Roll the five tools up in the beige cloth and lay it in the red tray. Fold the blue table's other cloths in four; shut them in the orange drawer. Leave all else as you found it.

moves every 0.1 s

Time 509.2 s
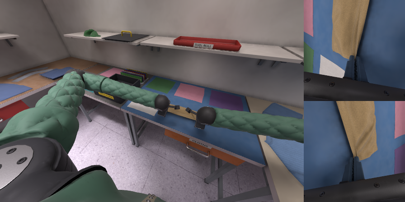C541 R578636358524583550536444575008e675567274 L527637382525583550464556425013e392569379

R502497501 L501496502
R501496501 L501496501
R500493498 L500493498
R498490495500500500507 L498489495500500500506
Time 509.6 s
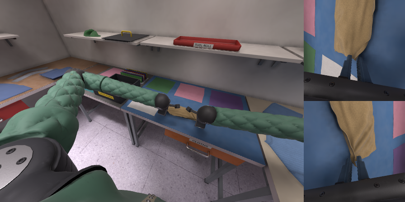C541 R579635358524583550536444575021e675566273 L527635382525583550464556425020e392568379

R498487496498500501500 L498487495498500501500
R499487499495501502506 L499487498495500503507
R502490503491501504500 L502490503491500505500
R505494508488500506506 L505494508489500506506
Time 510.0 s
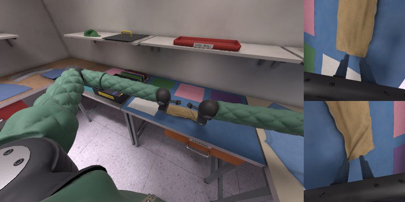C541 R579631359521588542538453580033e675563274 L527631383520588542461547421033e393565380

R506495510487500507500 L506496510487500506500
R506495510487500506506e498493505 L506495511487500506506
R504496510488500506500e496494507 L506494510487500506500
R505496511488500506505 L505496510487500506505
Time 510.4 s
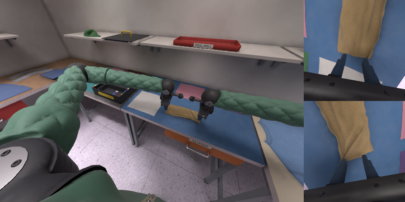C541 R581631363512596525542472586044e674561275 L529630387512596524458527413044e397563382

R505499511487500507500 L506499511487500506500
R506504511487500507504 L506504511487500506504
R506504512488500506500 L506503512489500506500
R505503511490500505500 L506503510490500505500
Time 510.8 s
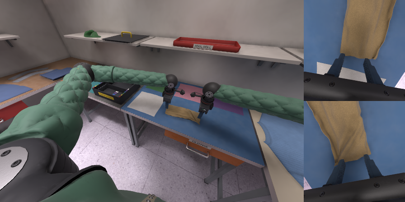C541 R583633369503600506544493590048e672562278 L532633392504600507456507410048e404562384

R503502507493500504500 L504502507492500504500
R502500504495500502500 L502501504495500503500
R501499502 L502499501
R500498500499500501503
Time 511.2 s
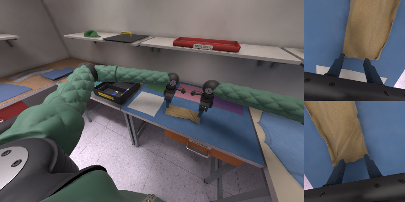C541 R584633371500600500544500590048e671563280 L533633394500600500456500410048e407563385

R501499499
hold
hold
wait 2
R500500500 L501501500499500501503
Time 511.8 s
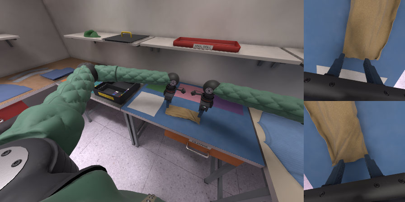C541 R584633371499600500544501590051e671563280 L533633394500600500456500410048e408563385

R500502502498500500504 L502503501498500501504
R501505504497500501500 L504505502497500501500
R501507505496500502505 L504506502496500502500
R501508504497500502500 L504508501497500502500
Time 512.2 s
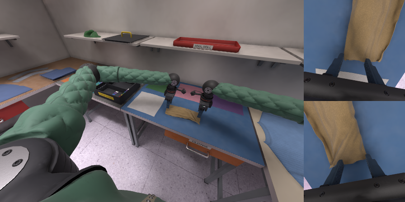C541 R585636372498600496544505590056e670565282 L534636395498600496456495410052e410564386

R500509503498500501500 L503508500498500501500
R500508500 L501508499
R500507499 L500507499
R500505499 L500505499
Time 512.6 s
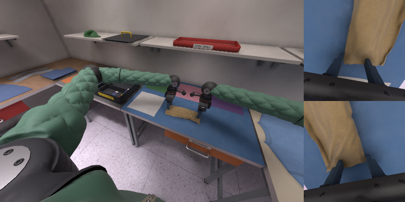C541 R585640373497600494544507590056e669567282 L535640395497600494456493410052e412566386

R500504499 L500503499
L500502499
hold
hold
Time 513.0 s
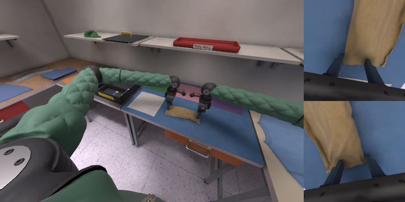C541 R585641374497600494544506590056e669568283 L535641396497600494456494410052e412567387

R499502499500500501496 L500501499499500500492
R499502498 L500501498499500500490
R499502497499500500496 L500501497500500500490
R498501496 L499501497500500500490
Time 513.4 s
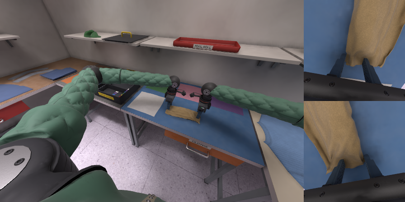C541 R585641374497600494544506590049e669568283 L535641396498600494457494410043e412567386

R497501496499499501496 L499501496
R498501496 L499501496499500501490
R498501496499500501496 L499501496499500501490
R498501496 L499501496499500500490
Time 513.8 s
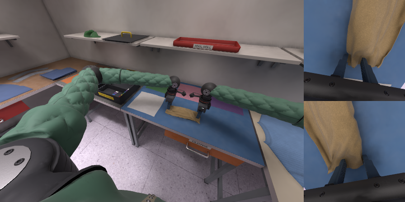C541 R584641373497600494543507590042e669568282 L535641395497600494457494410027e412567386

R498501496500500500496 L499501496499500500490
R498501496 L499501496499500500490
R498501496499500500496
R498501496 L499501497500500500493
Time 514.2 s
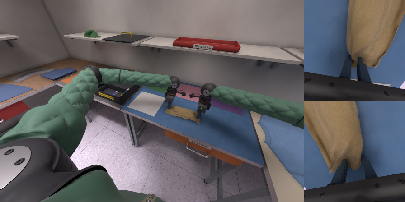C541 R583641372497600494543506590035e669568282 L535641394497600494456493410014e412567386

R498501496499500501496
L500501498
R499501496500500500496 L500501497
R498501496
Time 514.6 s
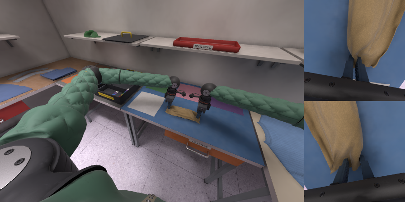C541 R583641372497600494543506590028e669568282 L534641394497600494456493410007e411567386

R498501497499500500496
R499501497
R499501497499500501496
hold
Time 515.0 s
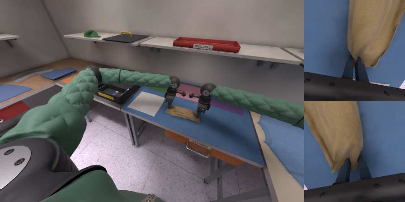C541 R583641371497600494543507590021e669568282 L534641394497600494456493410007e411567386

R500501498500500500496 L500501497
hold
R499500498501500500496 L500499497501500500500
R499498498501500500500 L500498497501500499500
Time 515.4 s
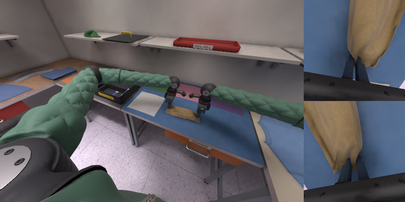C541 R583641371497600495543506590014e669568282 L535641394497600495456494410007e411567386

R499496499502500499496 L500496498502500499500
R499495499503500498500 L500495499503500499500
R499495499503500498497 L501494499503500498500
R500495499502500499500 L501495499503500498500
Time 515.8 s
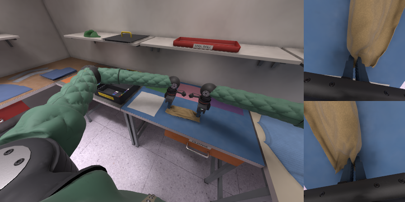C541 R582639371499600498543502590007e669567282 L535639393499600498456498410007e410566386

R499495500502500500497e498498503 L501496499
L501497499
R500498499
hold
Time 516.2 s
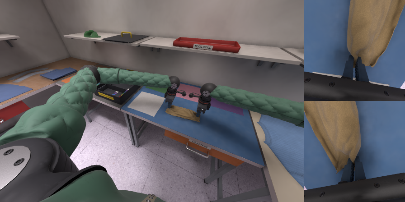C541 R582639371499600500543500590005e669566281 L535639393500600499456500410007e410566386

hold
R500496499500500499505 L500496498
R500493499 L500493498
R499489499 L500490499
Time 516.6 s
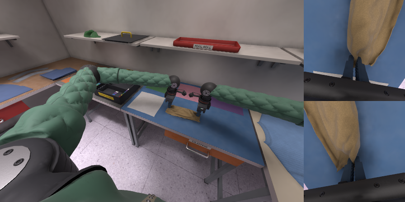C541 R582637371500600500543500590006e669565282 L535637393500600499456500410007e410566386

R500488499 L500488499
R500487499500500500505 L501487499e505494502
R500487499 L501487499
R500486499 L501487499
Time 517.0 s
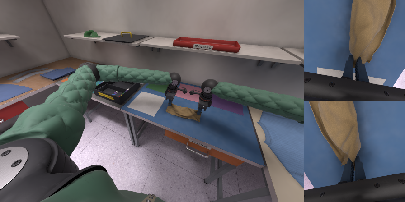C541 R582632371500600500543500590006e670563282 L535632393500600499456500410007e410563386

R500487500 L500488499
R500487500 L500487499
R500487499 L500488499
R500487498 L500487499
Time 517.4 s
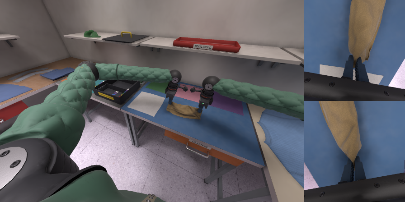C541 R582627372500600500543500590006e670561282 L535628393500600499456500410007e410561386

R500487499 L500487499
R500487499 L500487499
R500486499 L500487499
R500488499 L500488499
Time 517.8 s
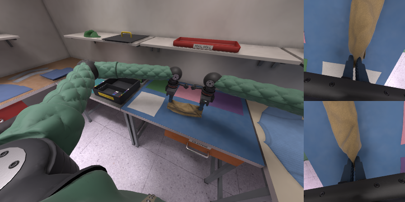C541 R582622372500600500543500590006e670559281 L535623393500600500456500410007e409559386

R500489499 L500490498
R500491499 L500492499
R500494499 L500494499
R500496499 L500496499
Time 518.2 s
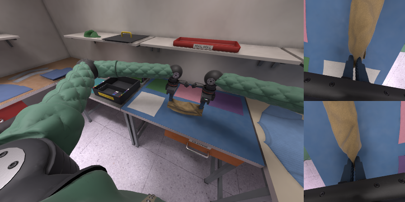C541 R582619372500600500543500590006e670558281 L535620393500600499456500410007e409558386

Re499498502
hold
hold
hold
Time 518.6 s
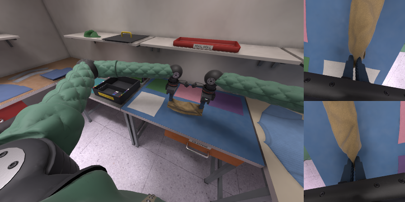C541 R582619372500600500543500590006e670557281 L535620393500600499456500410007e409558386

hold
hold
hold
hold
L500497499
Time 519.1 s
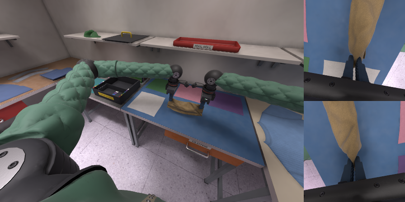C541 R582619372500600500543500590006e670557281 L535620393500600499456500410007e409558386

R500495499e499499502 L500495499e504497501
R500491499e498494502 L500491499e505492502
R500486498e498489503 L500486499e504489501
R500483498e498487503 L500483498e504488501
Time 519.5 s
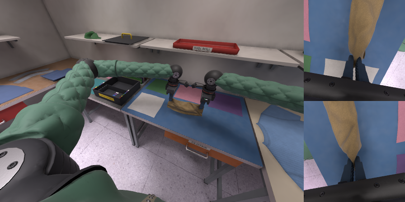C541 R582620371500600500543500590006e670558281 L535621393500600499456500410007e409558386

R500478499e498483503 L500478499e505482501
R500476499e498481503 L500476499e505479501
R500473499e498478503 L501472499e505478501
R500469499e498477503 L500469499e505477501
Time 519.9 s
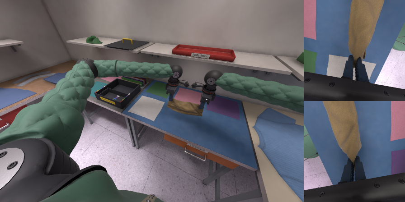C541 R582619371500600500543500590006e670558281 L535620393500600499456500410007e409558386

R500470499e498478503 L500470498e504478501
R500471499e498478503 L500471499e505478501
R500474499e498479503 L500475499e505479501
R500476499e498481503 L500477499e505480501
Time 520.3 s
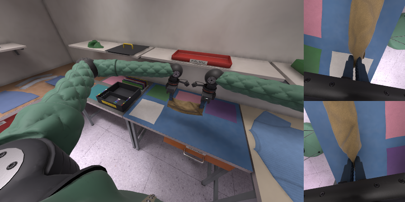C541 R582618371500600500543500590006e670557281 L535619393500600499456500410007e409558386

R500476499e498480503 L500476499e505480501
R500476498e498480503 L500475499e505480501
R499475498e498479503 L500474498e505479501
R500475499e498480503 L500475498e505480501
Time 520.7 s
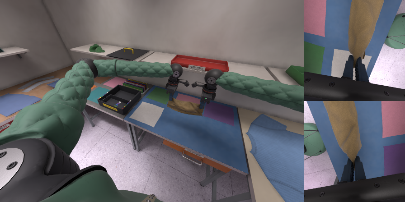C541 R582618371500600500543500590006e670557281 L535619393500600499456500410007e409558386

R500474499e498480503 L500474499e505479501
R500475499e498480503 L500475499e505480501
R500475499e498480503 L500475499e505480501
R500475499e498480503 L500476499e505480501
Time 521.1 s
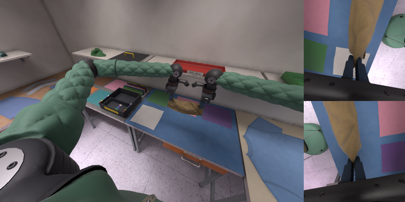C541 R582618371500600500543500590006e670557281 L535619393500600499456500410007e409558386

R500475498e498480503 L500475499e505479501
R500474498e498480503 L500474498e505479501
R500475499e498480503 L500474498e505480501
R500474499e498479503 L500474499e506479501
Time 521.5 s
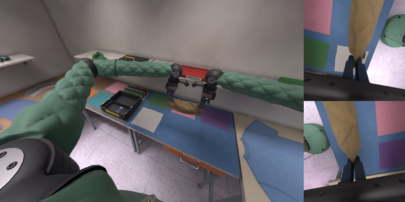C541 R582618371500600500543500590006e670557281 L535619392500600499456500410007e409558385

R500476499e498480503 L500476499e505479501
R500475499e498480503 L500475499e505479501
R500476498e498481503 L500476498e505480501
R500475498e498480503 L500475498e505480501
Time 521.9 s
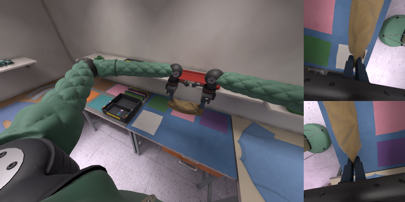C541 R582618371500600500543500590006e670557280 L535619392500600499456500410007e409558385

R500476499e498480503 L500475498e505480501
R500476499e498480504 L500476499e505480501
R500478499e498481504 L500478499e506481501
R500482498e498483503 L500482499e506483501
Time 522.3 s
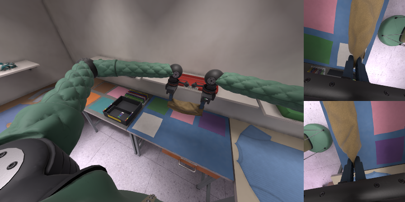C541 R582619371500600500543500590006e670557280 L535620392500600499456500410007e409558385

R500486498e497489504 L501486498e507487502
R500490499e499494502 L501490498
R500494499 L500493499
hold
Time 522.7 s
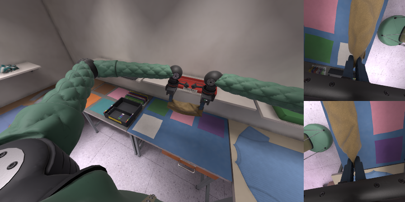C541 R582620371500600500543500590006e670557281 L535621393500600499456500410007e409557385

L500498498
hold
hold
hold
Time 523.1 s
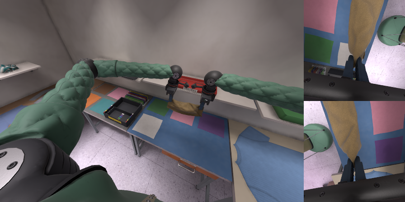C541 R582620371500600500543500590006e670557280 L535621392500600499456500410007e409557385

hold
L500498499
hold
R501494500 L501494500
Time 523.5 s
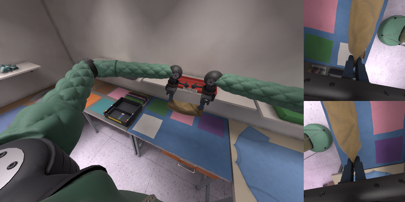C541 R582620371500600500543500590006e670557280 L535621392500600499456500410007e409557385

R501488501 L502488501
R502480502 L503480503501500500500
R503476503 L503476504
R503473504 L503474504
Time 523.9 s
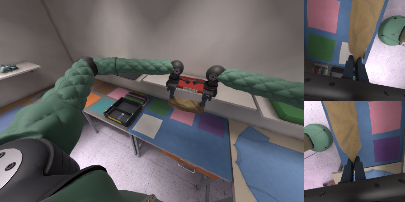C541 R583612372500600500543500590006e670554281 L536613394500600500456500410007e409554385

R503473505 L504473505
R504474505 L504473506
R504475506e496490505 L505474507
R505476508e494490507 L506477508e514493504
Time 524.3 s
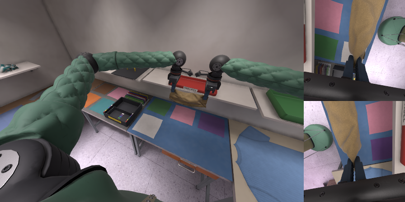C541 R584600376500600500543500590006e669547281 L538601398500600500456500410007e411549386

R505478510e495492507 L506478511e512490503
R506479513 L507479513
R507485513501500500500 L507484514
R509485516 L509484517
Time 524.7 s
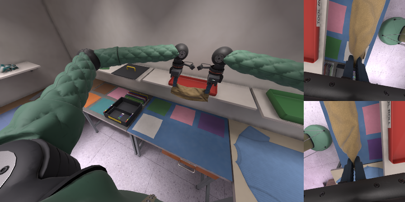C541 R587594382500600500543500590006e668544283 L541595404500600500456500410007e415545387

R510486517 L509486518
R510487519 L510488519
R510488520 L510489519
R509490520 L510490520501500500500
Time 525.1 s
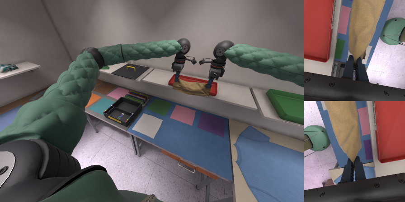C541 R591589390500600500543500590006e665543286 L545590412500600500456500410007e420544387

R510491520e489499515 L510491521e521498503
R510493520e488499515 L510493521e524497504
R510495521e488501515 L511494521
R511498521e487503516 L511497521
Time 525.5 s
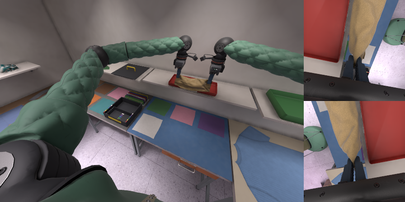C541 R596588400500600500543500590006e662541290 L549589422500600500456500410007e426542388

R511499521 L511498521
R511499522 L511499522
R511499522 L511498522
R511499521 L511499521
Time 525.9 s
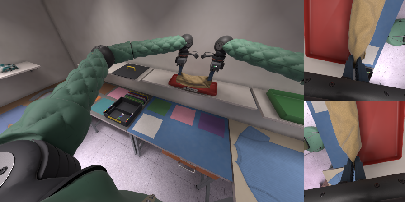C541 R600588409500600500543500590006e658541294 L554589432500600500456500410007e433542389

R510499521 L510499522
R511498521 L511499522e531503502
R510499521 L511499522e531501501
R511499521 L511498522
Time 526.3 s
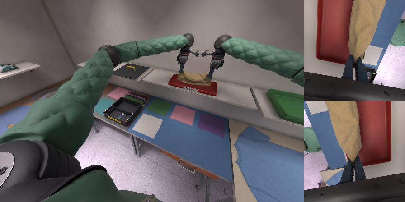C541 R605588419500600500543500590006e653542299 L559589442500600500456500410007e441542389

R511499521e478503522 L510498522
R511498522e476501523 L511498521
R511498522 L511499521
R509500519 L510499520
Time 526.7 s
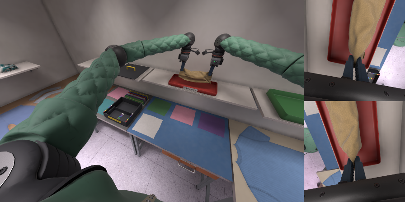C541 R610588429500600500543500590006e647541305 L563589452500600500456500410007e450542389

R509499517 L509499518
R507499513 L507498513
R505498509 L505498509
R502498504
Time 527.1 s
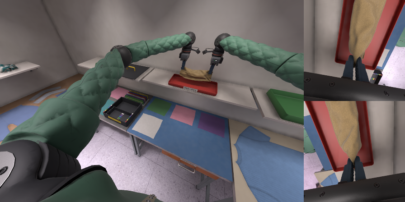C541 R612589434500600500543500590006e642541309 L566589457500600500456500410007e457542388

L501498500
hold
hold
hold
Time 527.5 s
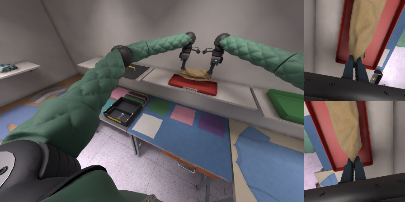C541 R612588435500600501543499590006e642541309 L566589458500600501456501410007e457542389

hold
hold
hold
hold
